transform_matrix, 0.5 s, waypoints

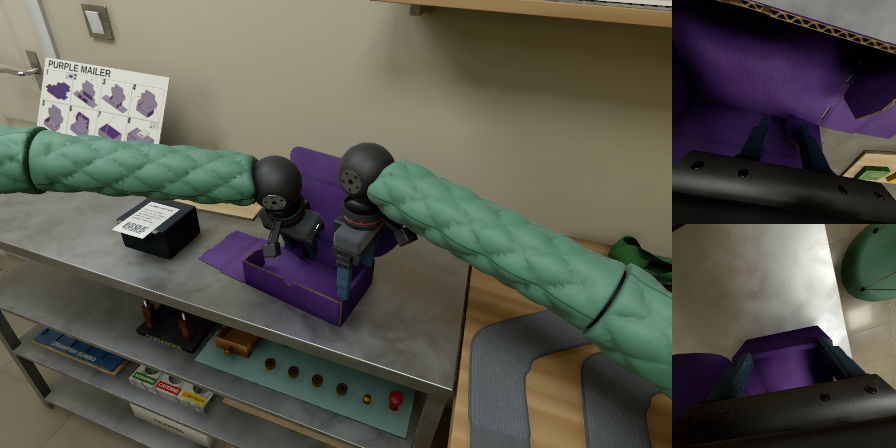R 765 -5 77, 0 0 -100, -99 14 0, 90. L 831 131 50, 40 -5 -92, 14 99 0, 40. Base. Camera 242 -136 563, 78 26 -57, 35 -94 5
right matrix: -0.142 -0.990 0.001 0.765 -0.990 0.142 0.002 -0.005 -0.002 0.000 -1.000 0.077; gripper: 0.090
left matrix: -0.907 0.143 0.396 0.831 0.133 0.990 -0.053 0.131 -0.399 0.004 -0.917 0.050; gripper: 0.040
base: 0.000 0.000 0.000

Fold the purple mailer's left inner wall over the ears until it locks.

right matrix: -0.140 -0.990 0.000 0.765 -0.990 0.140 0.001 -0.005 -0.001 0.000 -1.000 0.061
left matrix: -0.923 0.208 0.324 0.814 0.199 0.978 -0.060 0.152 -0.330 0.009 -0.944 0.088; gripper: 0.043
